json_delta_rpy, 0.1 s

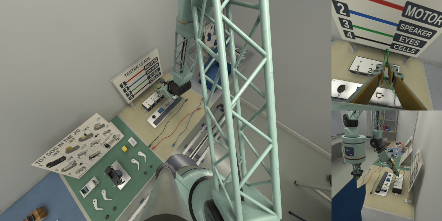R 385 648 162, 6 62 -78, 99 4 11, 12. Base. Head 42 66. Camera 24 250 940, 30 27 -91, 67 -74 0

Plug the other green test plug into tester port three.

{"arm": {"position": {"x": -1.1, "y": 5.9, "z": -11.6}, "rotation": {"roll": -0.1, "pitch": 1.9, "yaw": -0.9}, "grip": 0.00}}
